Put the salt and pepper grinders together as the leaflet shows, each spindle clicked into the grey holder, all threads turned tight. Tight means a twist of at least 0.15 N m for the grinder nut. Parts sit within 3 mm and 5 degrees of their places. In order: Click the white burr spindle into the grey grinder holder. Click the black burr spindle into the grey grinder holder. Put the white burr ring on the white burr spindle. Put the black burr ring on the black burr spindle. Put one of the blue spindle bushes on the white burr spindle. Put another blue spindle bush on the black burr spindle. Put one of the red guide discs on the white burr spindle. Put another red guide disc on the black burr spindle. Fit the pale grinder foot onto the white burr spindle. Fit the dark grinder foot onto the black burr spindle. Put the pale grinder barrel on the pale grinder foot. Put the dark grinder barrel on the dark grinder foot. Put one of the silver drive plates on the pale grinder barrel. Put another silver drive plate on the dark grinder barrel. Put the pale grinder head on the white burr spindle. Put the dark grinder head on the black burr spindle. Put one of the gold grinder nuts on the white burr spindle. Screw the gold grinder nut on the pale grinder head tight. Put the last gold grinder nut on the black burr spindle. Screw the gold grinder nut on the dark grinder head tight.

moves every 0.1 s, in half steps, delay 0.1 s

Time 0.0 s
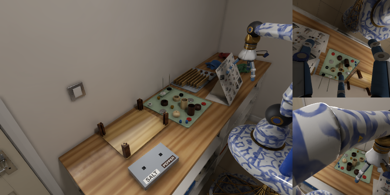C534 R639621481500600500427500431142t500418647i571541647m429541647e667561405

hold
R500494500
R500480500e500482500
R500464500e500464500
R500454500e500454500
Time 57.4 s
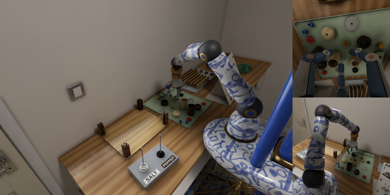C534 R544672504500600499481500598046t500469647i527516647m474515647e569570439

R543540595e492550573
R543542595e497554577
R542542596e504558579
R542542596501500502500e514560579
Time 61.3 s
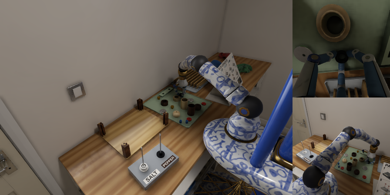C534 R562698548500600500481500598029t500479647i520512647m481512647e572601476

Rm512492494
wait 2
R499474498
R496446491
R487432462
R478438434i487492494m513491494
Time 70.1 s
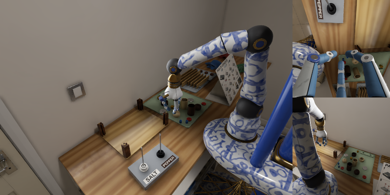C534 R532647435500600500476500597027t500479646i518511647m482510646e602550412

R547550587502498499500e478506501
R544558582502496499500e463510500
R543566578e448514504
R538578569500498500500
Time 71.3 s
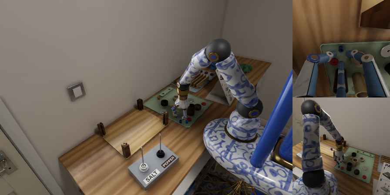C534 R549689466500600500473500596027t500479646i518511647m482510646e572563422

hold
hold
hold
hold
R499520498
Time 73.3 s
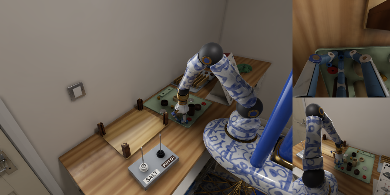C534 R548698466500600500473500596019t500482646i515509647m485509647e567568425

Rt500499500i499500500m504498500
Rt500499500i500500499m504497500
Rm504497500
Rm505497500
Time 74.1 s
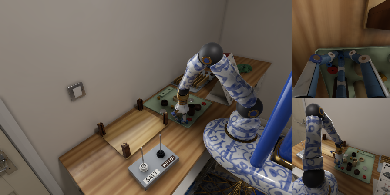C534 R548698466500600500473500596012t500483646i512508646m492505646e567568425

R500496500t500509496m510494494
R500470500
R499442498
R492416489i490492494
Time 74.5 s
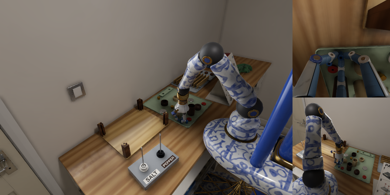C534 R548694466500600500473500596011t500484646i511508646m492505646e570565422

R483402478t500510495i489491493m511493493
R471402461t500512495i487490492m512492492
R461414444499502498500t500513494i486490491m514491491
R452430431
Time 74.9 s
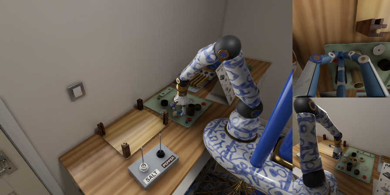C534 R545675460499600500473500596010t500484646i511507646m492505646e583557413

R444440422500502500500
R441448417500502500500m513491491
R441452414
R441456414499502498500
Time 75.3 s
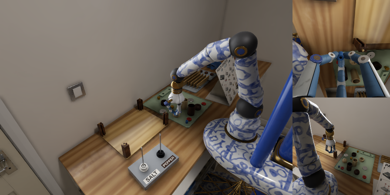C534 R533663444500600501475499597010t500484646i511507646m492505646e590554406

R440460413498504501500e497506465
R440466413
R439468411498502501500
R439472411
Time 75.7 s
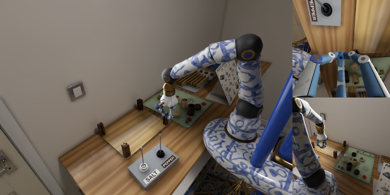C534 R522655428500600500476499597010t500484646i511507646m492505646e589555401

R439476411500502500500i487489491
R438482409500502500500
R438484409498502501500
R438488409498502501500
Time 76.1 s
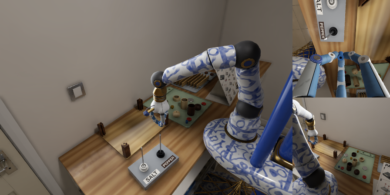C534 R510650409500600501478499598010t500484646i511507646m492504646e584559393

R438490409e459540455
R438492409498502501500
R439494411498502501500
R447494425498502501500i487489491m512491491
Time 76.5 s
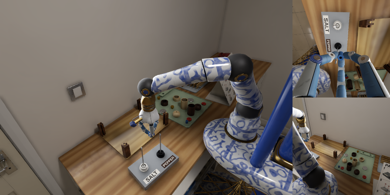C534 R497647390500600501479499598010t500484646i511507646m492504646e575568384

R459496441498502501500
R478498467
hold
Rt500511495i489490493m509492494
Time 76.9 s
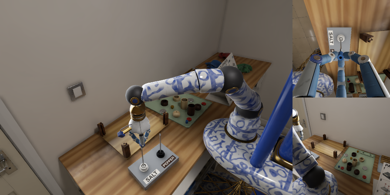C534 R488646377500600501481499598010t500483646i511507646m492504645e568575380

Rt500509496i492492495m506494496
hold
Rt500510495
hold
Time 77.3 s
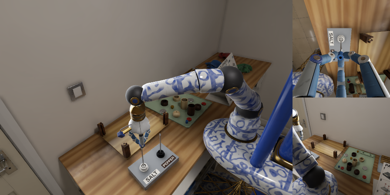C534 R488646377500600500481500598011t500483647i511507646m491504646e568575380

hold
R500502503498500501500
R502506506496500501500
R503508508494500502500
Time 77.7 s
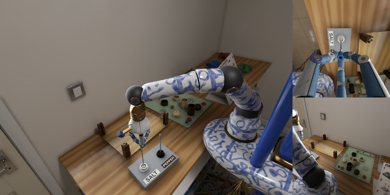C534 R488646377500600500481500598011t500483646i511507646m491504646e568575380

R501508504
R501510502
R500512500
R500512500
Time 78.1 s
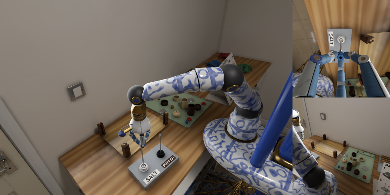C534 R488648378499600497481503598011t500483646i511507646m491504646e569574381

R501510502
R501510502
R500510500
R500512500
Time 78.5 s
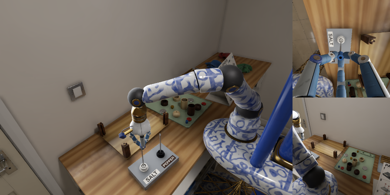C534 R488651378499600497481503598011t500483646i511507646m491504646e568574381

R500498500t500512494i490490493m509492494
Rm510492494
Rt500512494i491489493
R500500500
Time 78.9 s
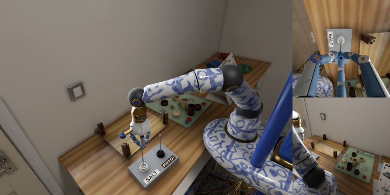C534 R488651378499600497481503598011t500484646i511507646m491504646e569574381

Rt500512495
hold
Rt500510496i493491495m507494496
R499500496t500511495
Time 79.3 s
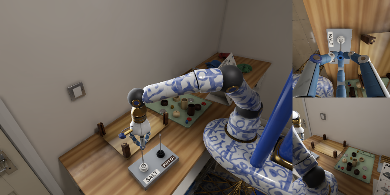C534 R488651378499600497481503598011t500483646i512506646m492504646e568574381

Rm506494496
hold
R501500502
R501502502
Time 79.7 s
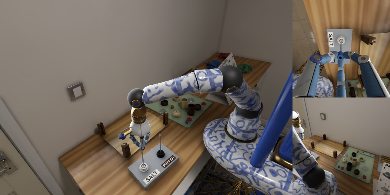C534 R488651378499600497481503598011t500483646i512506646m491504646e568574381

R500504500
R500506500
R500508500
R500510500
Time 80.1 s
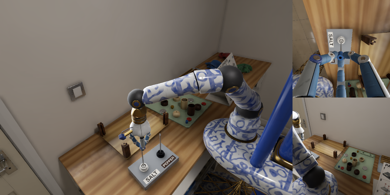C534 R488652378499600497481503598011t500483646i512506646m491504646e568575381

R500510500
R500510500
R501510502
R500500500t500513494i491491495m508493495
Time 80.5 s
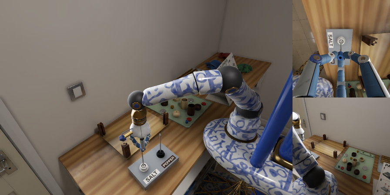C534 R488654378499600497481503598011t500483646i512506646m491504646e568575380

R500498500i491490494m508493495
Rt500514493
Rm509492494
hold
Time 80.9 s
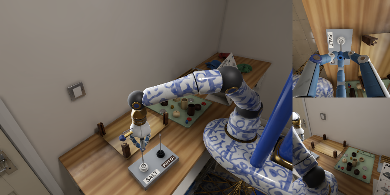C534 R488653378499600497481503598011t500483646i512506646m491504646e568575380

hold
Rt500511495i493492495m506494496
R501500502
R501500504
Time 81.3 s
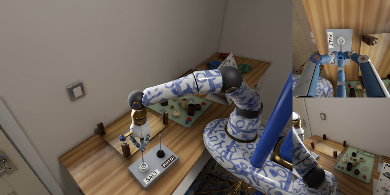C534 R488653378499600497481503598011t500483646i512506646m491504646e568575380

R501502502t500512494
R503502498
R503502498
R501502502
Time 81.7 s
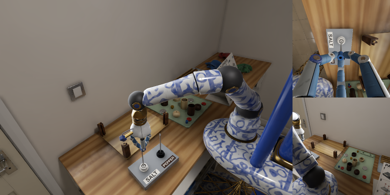C534 R488654378499600497481503598011t500483646i512506646m491504646e568575380

R498504501
R500504500i492492495
R500502500
hold
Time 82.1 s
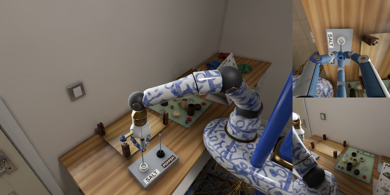C534 R488655378499600497481503598011t500483646i512506646m491504646e568575380

hold
R501528502
R501558502
R500580500
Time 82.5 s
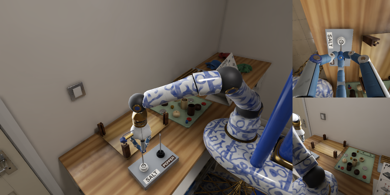C534 R488660378499600497480503598011t500483646i512506646m491504646e567576380

R500584500t500513494i490491494m508493495
R501574502t500514493i489490492m509492493
R501556502t500515492i487489491m511491492
R501532502
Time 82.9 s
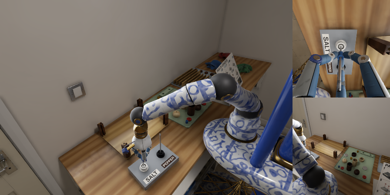C534 R488676378499600497481503598010t500483646i512506646m492504646e563581378

Rt500513494i489490493m508492495
Rt500512494i491491494m507493495
Rt500511495i492492495m505494497
Rt500508496i494494496m504496497
Rt500503499i498498499m502498499
Rt500499500i501500500m500501500
Rt500499500i501501500m499501500
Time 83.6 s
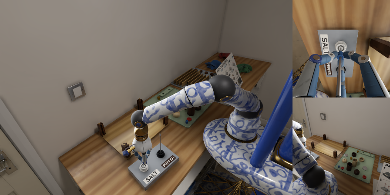C534 R488677378499600497481503598012t500482647i512506646m491504646e563582378

R500500500t500499500i501501500m498501500
Rt500498500i502501500m498501500
Rt500496500i504502500m494503500
Rt500496500i504503500m492505500
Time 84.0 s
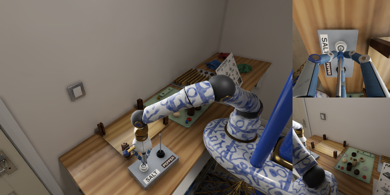C534 R488677378499600497481503598016t500480647i514507646m490505646e562582378

Rt500498500
Rt500501500
Rm498502501
hold
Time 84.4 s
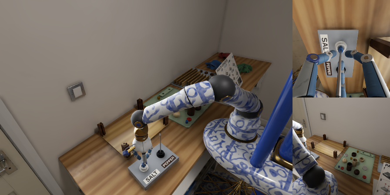C534 R488677378499600497481503598026t500478647i518510646m482510646e562582378

Ri501501500
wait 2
R503464500t500499500i501501500m499501500
R504424502
R513398508498504501500i501500500e536458511
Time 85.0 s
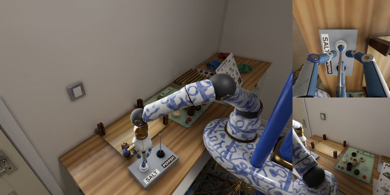C534 R489670378499600497481503598029t500478647i519511646m481511647e565579379

R526396515500506500500
R547408530500510497500
R567424543500512497500
R583448555502516499500
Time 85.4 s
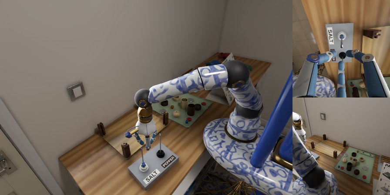C534 R497651384498600497487503599029t500477647i520511646m481511647e576567383

R594470560502518499500
R597488563502520499500
R596498568502520496500
R592506574502520496500
